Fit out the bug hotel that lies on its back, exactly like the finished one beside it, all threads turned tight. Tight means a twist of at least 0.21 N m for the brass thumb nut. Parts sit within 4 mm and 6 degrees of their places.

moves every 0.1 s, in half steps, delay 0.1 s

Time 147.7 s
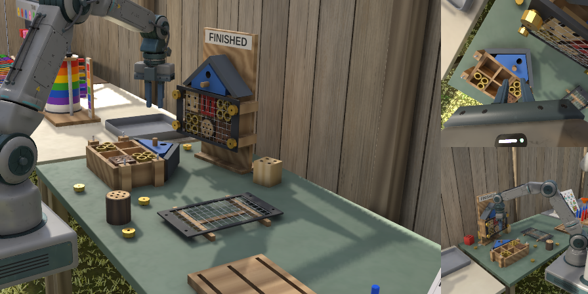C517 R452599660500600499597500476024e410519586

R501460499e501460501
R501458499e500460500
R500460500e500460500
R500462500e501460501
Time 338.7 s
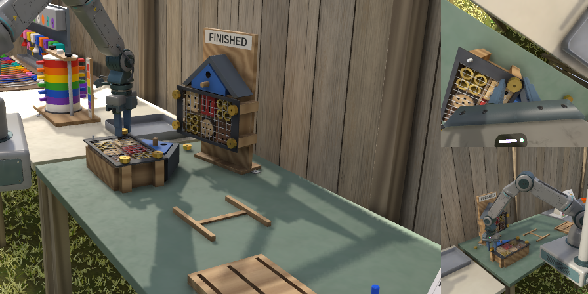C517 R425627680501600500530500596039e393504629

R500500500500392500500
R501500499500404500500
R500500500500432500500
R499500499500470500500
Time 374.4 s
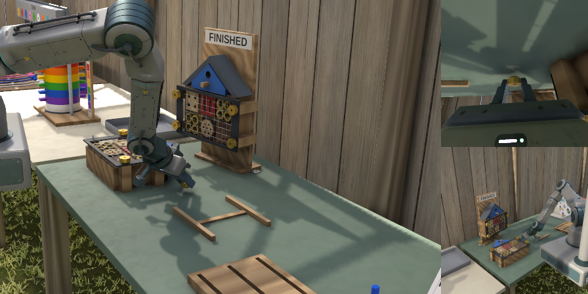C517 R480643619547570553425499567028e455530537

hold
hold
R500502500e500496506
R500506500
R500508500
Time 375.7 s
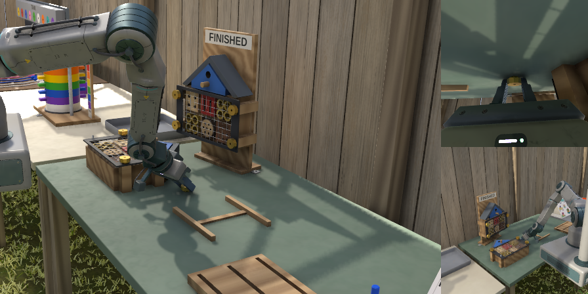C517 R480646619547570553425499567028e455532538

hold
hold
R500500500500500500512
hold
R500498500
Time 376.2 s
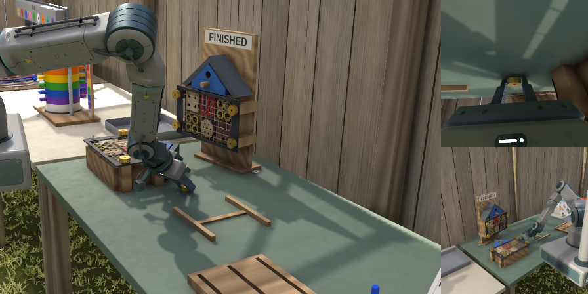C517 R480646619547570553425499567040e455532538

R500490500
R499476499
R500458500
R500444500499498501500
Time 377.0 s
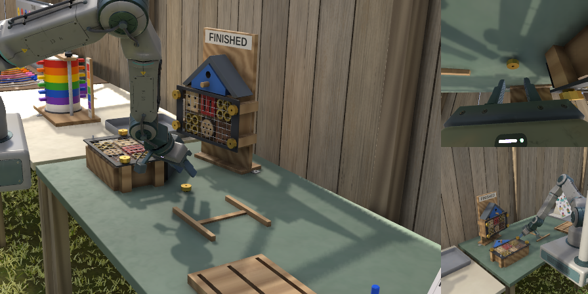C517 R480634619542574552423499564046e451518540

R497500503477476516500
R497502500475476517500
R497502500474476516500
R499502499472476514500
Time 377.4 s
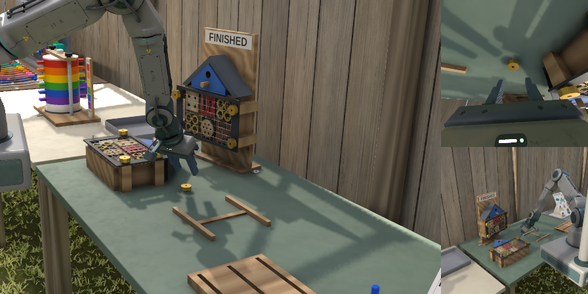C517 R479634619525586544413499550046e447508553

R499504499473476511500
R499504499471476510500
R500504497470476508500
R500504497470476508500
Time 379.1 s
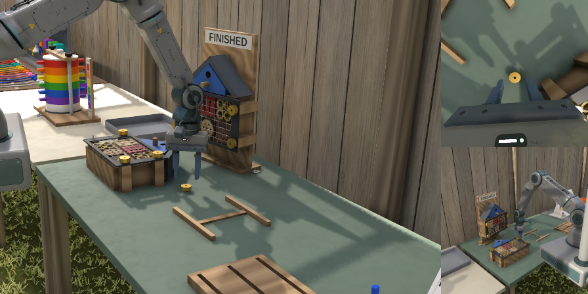C517 R479639618499600500400499510046e437507593

R499518499500496497500
R499530499501496499500
R499536499
R499532499
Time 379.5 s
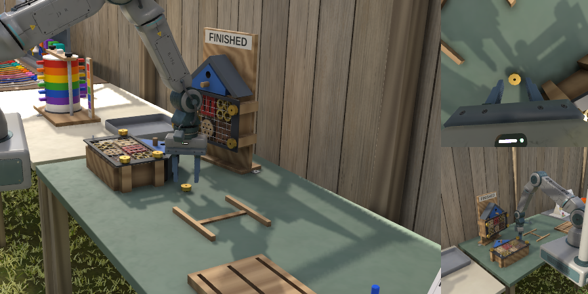C517 R479642618500600500400500508046e438510594

R500520500
hold
R500502500
R500502500500500500473
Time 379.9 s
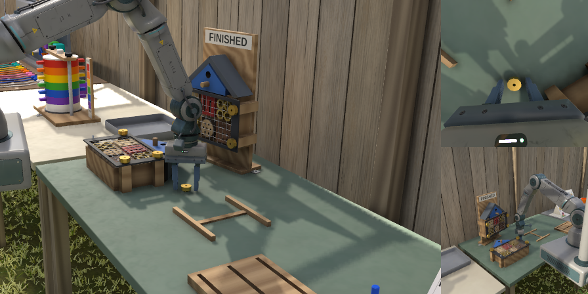C517 R479647618500600500400500508046e439513595

hold
hold
hold
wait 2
R500488500500500500490
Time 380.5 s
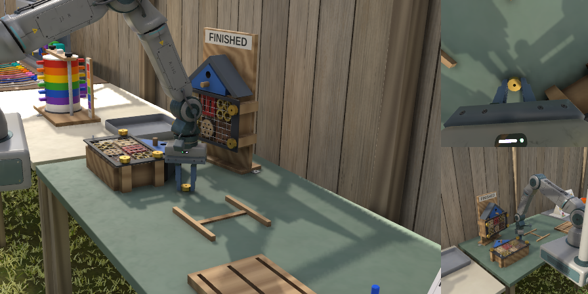C517 R479648618500600500400500508027e439514595

R500474500
R500452500
R497432500500498500500
R490414507500492500500
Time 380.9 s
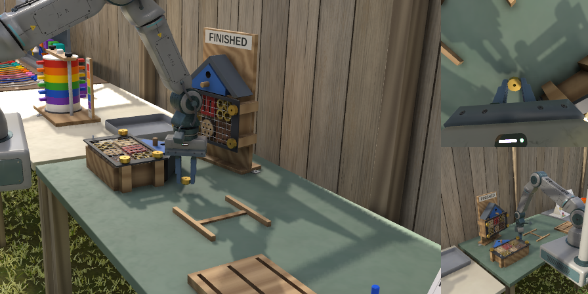C517 R479640618500600500400500507027e438509594

R478408514499484501500e461434481
R459418529499466501500
R440432541500448500500
R424448550500436500500
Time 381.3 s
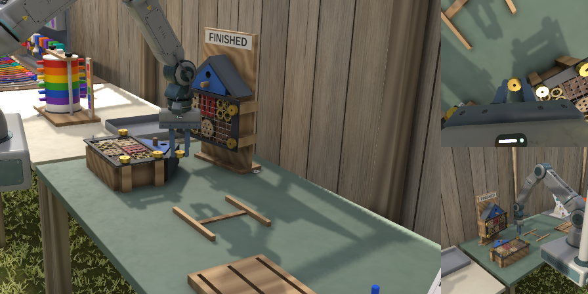C517 R472622622500600500401500488027e430496591

R418460555500430500500
R416470557499430501500
R415476555499430501500
R414480557500428500500
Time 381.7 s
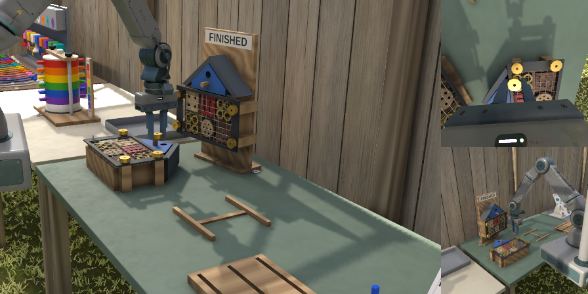C517 R455614634501600500419501441027e420487592

R415482558501428501500e477488507
R413484559500428503500e481492509
R415486558499430501500e481496515
R414488557500430500500
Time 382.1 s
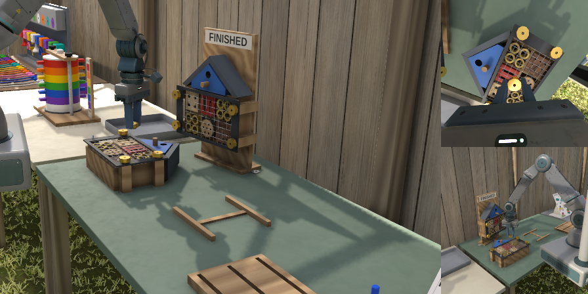C517 R436610646500600500461500408027e414484594

R414492557500430500500
R418494555500430500500
R422498554501432501500
R428504549501438501500
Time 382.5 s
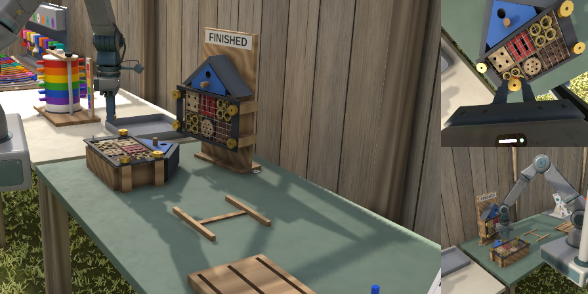C517 R418609658500600500513500401027e410484599

R438508542500446500500
R452516533500458500500
R465522524500470500500
R480522513500484500500
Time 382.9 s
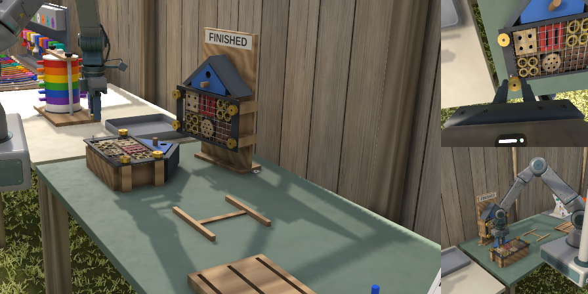C517 R406611666500600500548500412027e408488606

R491518505
hold
R500502500
hold
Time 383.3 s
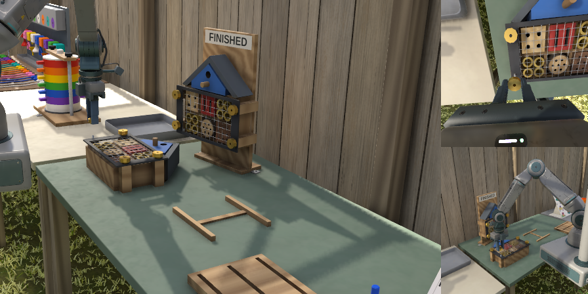C517 R404615668500600500552500414027e408491609

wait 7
R499504499
R499508499
R499510499
R500510497
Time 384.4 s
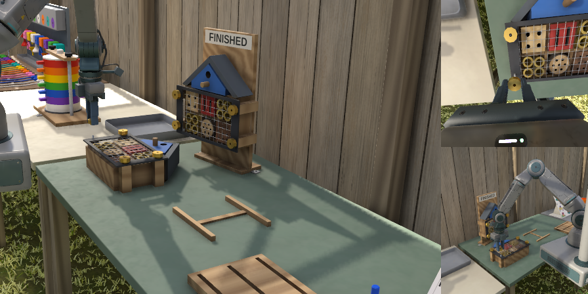C517 R404615668500600500552500414027e408491609

R500510497e510508502
R499510499e510508502
R499510499e504506504
R499510499e500506506
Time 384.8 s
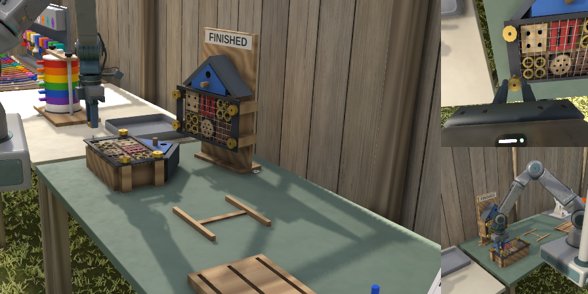C517 R404618667500600500551500414027e409492610

R500510500e500506506
R500510500e503506506
R500510500e503506506
R499510499e500506506
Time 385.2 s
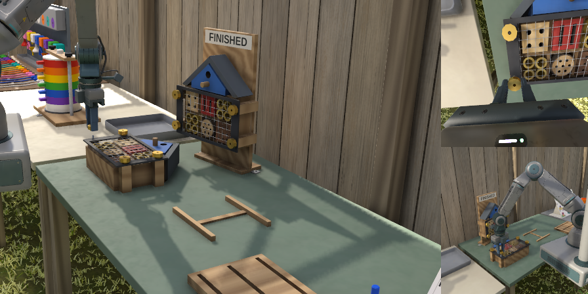C517 R404620667500600500551500414027e409494611

R500510500e500506506
R500508500e501506504
R500506500e501504504
R500506500e501504504
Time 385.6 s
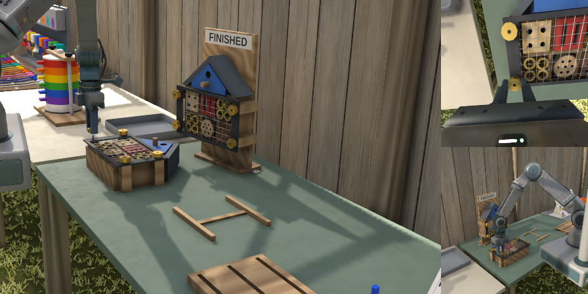C517 R404622667500600500551500414027e410495612

R500508500e501506504
R500510500e500506506
R500510497e500506506
R500510497e500506506
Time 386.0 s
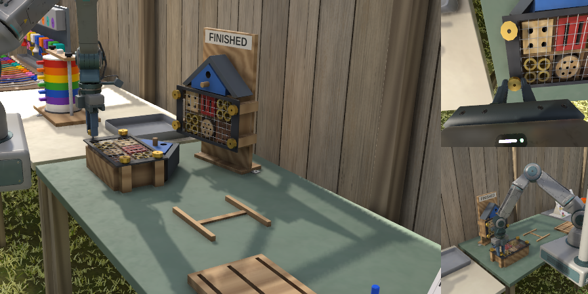C517 R404624667500600500551500414027e410496613

R500510500e500506506
R500506500e503506503
Re500502503
hold
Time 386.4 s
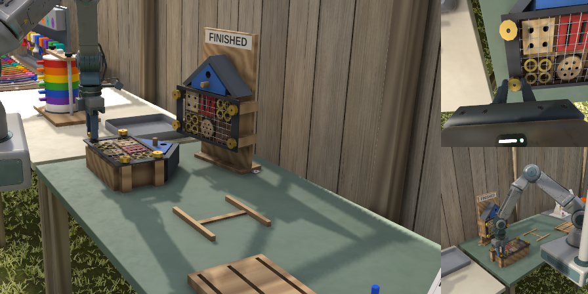C517 R404626667500600500551500414027e410497614

hold
hold
R500502500500534500500
R500502500500570500500
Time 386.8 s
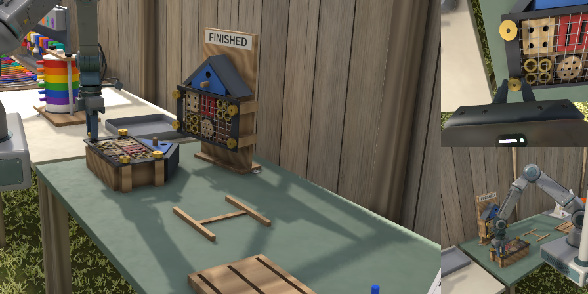C517 R404626667500600500551500414027e410497614

R500502500500596500500
R500502500500608500500
R500502500500614500500
R500502500500614500500
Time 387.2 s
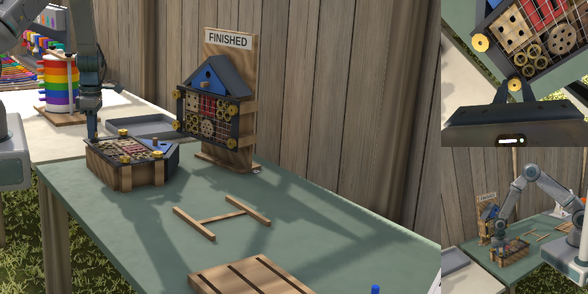C517 R404626667500600500490500400027e402495617

R500502500500614500500e461496514
R500502500501614499500
R500502500501614499500
R500502500501612499500
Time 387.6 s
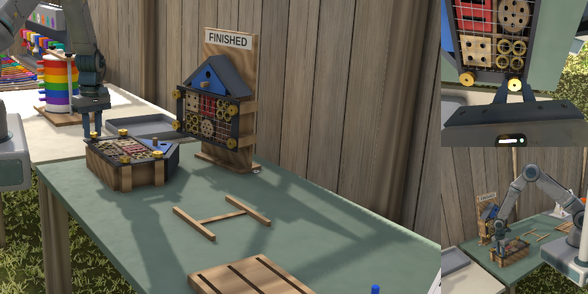C517 R404626667500600500419500441027e393494621

R500502500501602499500e448502520
R500502500501586499500e439504522
R500502500501552499500
R500502500501520499500
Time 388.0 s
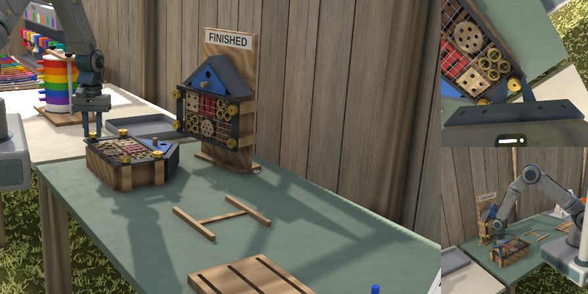C517 R404626667500600500401500511027e383494624

hold
hold
R500502500501500499512
hold
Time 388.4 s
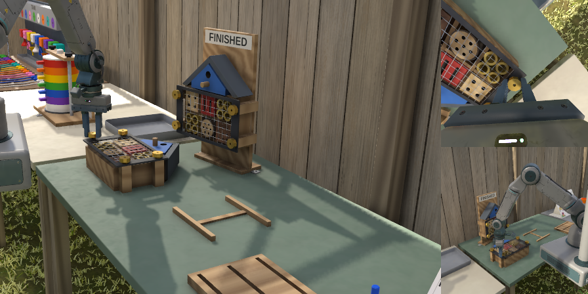C517 R404626667500600500402500519027e381494625

hold
hold
R501498499500480500500e491502502
R500500500500446500500
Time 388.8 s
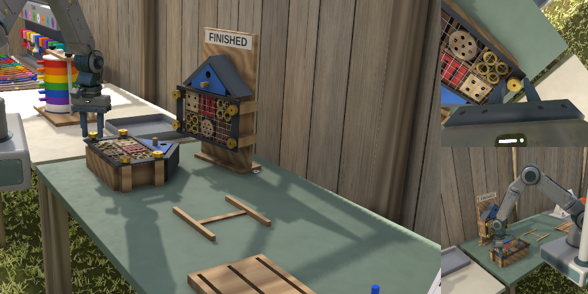C517 R404626667500600500402500520039e381494625

R499500501500414500500
R500500500500396500500
R501500499500386500500
R499500499499384499500
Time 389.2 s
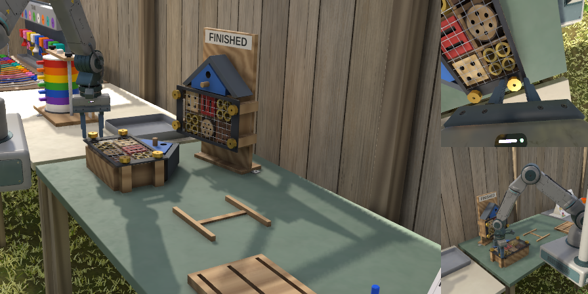C517 R404626667500600500407500464039e385494624

R500500500500384500500
R500500500499384501500
R501500499499384501500
R500500500500384500500
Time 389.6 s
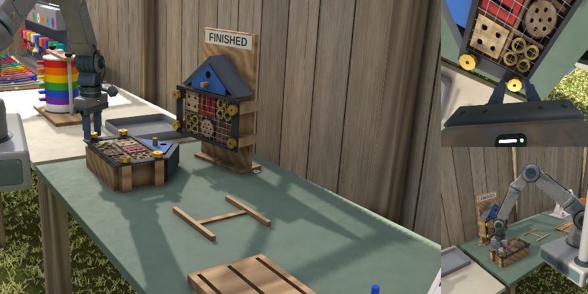C517 R404626667500600500467500406039e393494621

R499500499500384500500
R499500499500384500500e549510483
R500500500500384500500
R501500499500384500500
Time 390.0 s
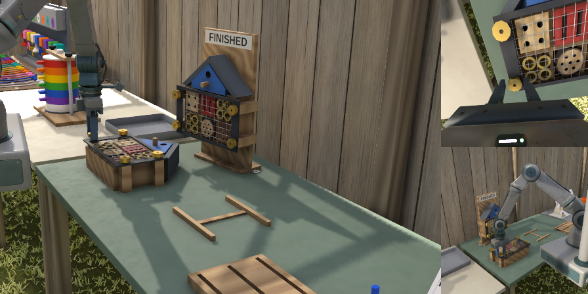C517 R403626667500600500551500414039e403495617

R499500499500384500500
R499502499499384499500
R500500500499384499500
R500500500499384501500e548524481
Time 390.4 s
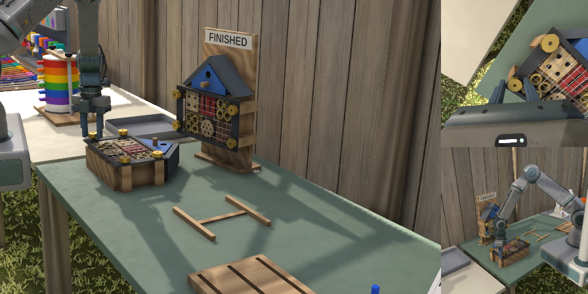C517 R404626667500600500599500483039e412498614

R501500499499384501500
R501502499500384500500
R499500499500384500500
R499500499500384500500e541528482
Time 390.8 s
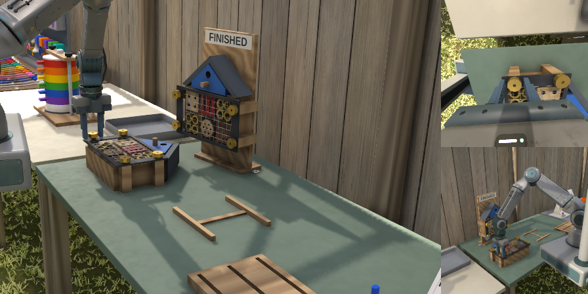C517 R404626667500600500577500564039e421503610

R500500500500384500500
R500502500500384500500
R500500500500382500500
R500500500500382500500
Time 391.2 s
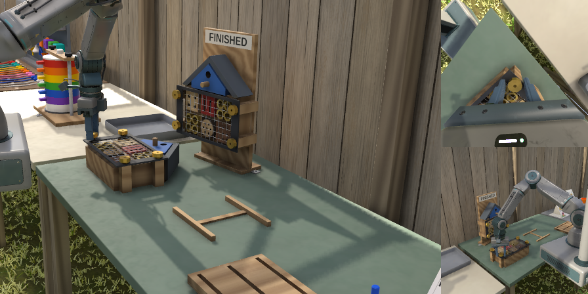C517 R404626667500600500502500600039e428509607

R501500499500384500500e530532486
R499500499500384500500
R500500500500390500500
R500500500500402500500
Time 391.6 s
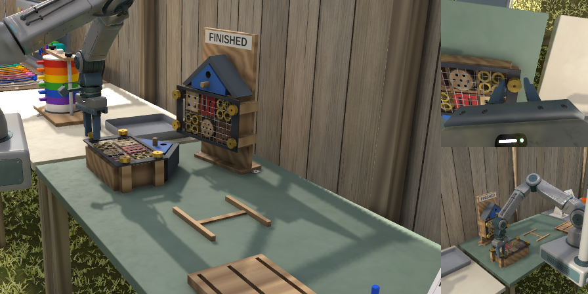C517 R404626667501600500425500566039e434515604

R500500500500428500500
R499502499500466500500
hold
R500500500
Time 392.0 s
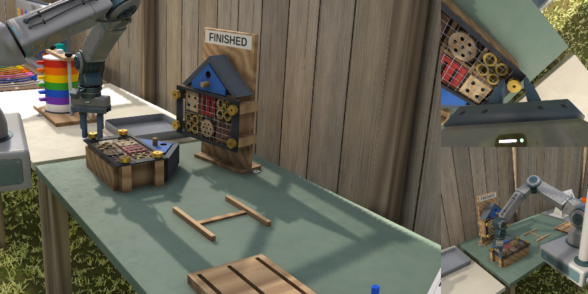C517 R404626667501600500402501519039e437518603

hold
R500498500500500500481
hold
R500500500
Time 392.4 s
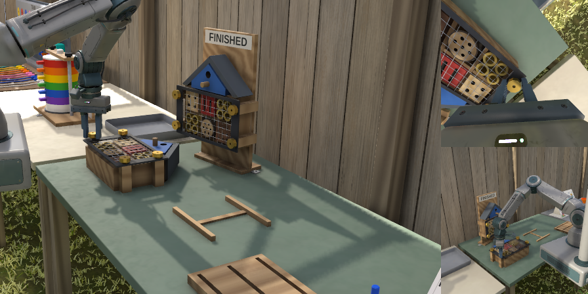C517 R404626667501600500402501519027e437517603

hold
R500500500500518500500e501504499
R500500500500552500500
R500500500500584500490
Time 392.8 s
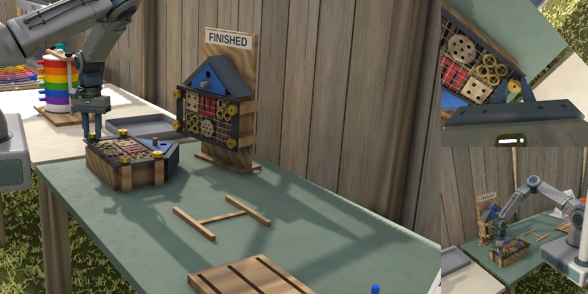C517 R404626667501600500404501529027e437518602

R500500500500602500500
R500500500500610500500
R500500500500612500500e480478510
R500500500500614500500
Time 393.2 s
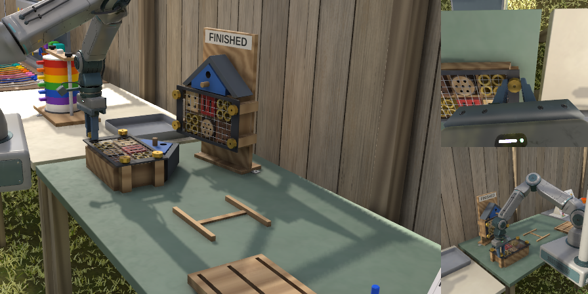C517 R404626667500600500450501587027e432513605

R501500499500614500500
R501500499500614500500
R501500499500614500500
R501500499501612499500e471476513
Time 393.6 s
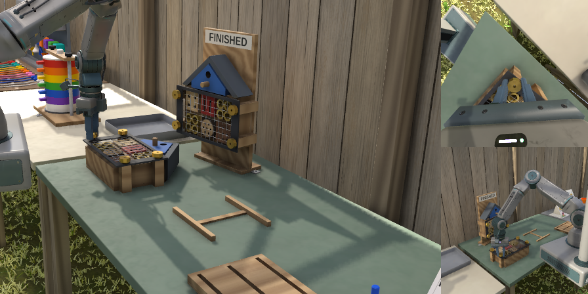C517 R404626667500600499532501595027e427508608

R501500499501612499500
R500500497500614500500
R500500497500614500500
R500498497500612500500
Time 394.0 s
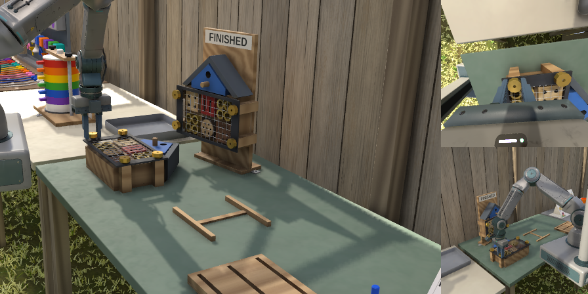C517 R404627668499600500592501540027e420503611

R500498497500614500500
R500498497500614500500
R500498497500612500500
R500498497500612500500e460486515
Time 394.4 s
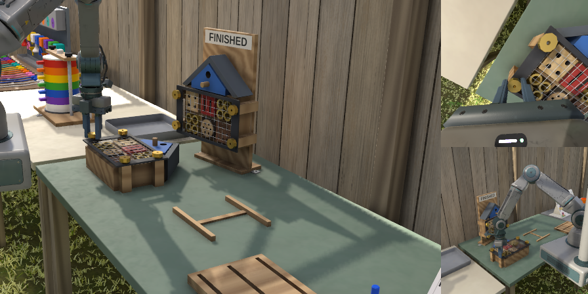C517 R404627667499600500591501458027e411498614

R500498497500614500500
R499498499500614500500
R499498499500612500500
R499498499500612500500
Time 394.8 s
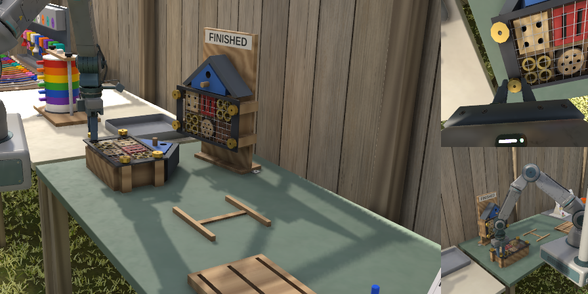C517 R404627667499600500530500404027e402495618

R499498499500614500500e461494514
R500498500500614500500
R500498500500612500500
R500498500501612499500
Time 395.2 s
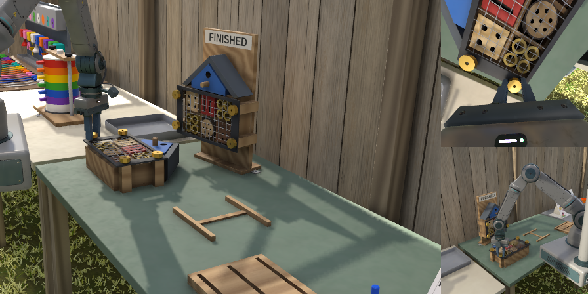C517 R404627667500600500448500414027e393494621

R499498501501612499500
R500498503500612500500
R500498503501612499500e463502512
R501498501501606499500
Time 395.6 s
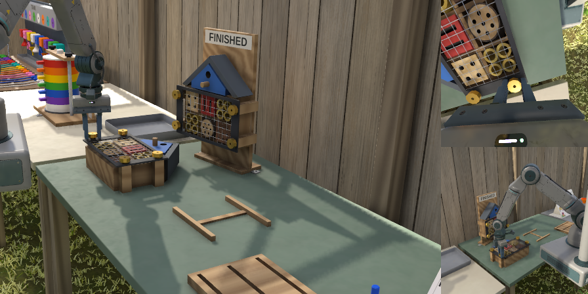C517 R404627667500600500402500481027e384494624

R500498500501596499500e443508517
R501496501501568499500e438510518
R501496501501532499500
hold
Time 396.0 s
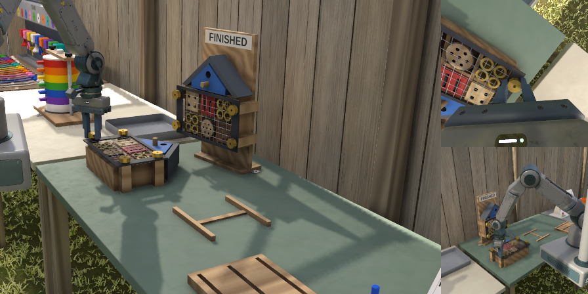C517 R404627667500600500408500540027e374496628

hold
R500496500501498499512
hold
hold
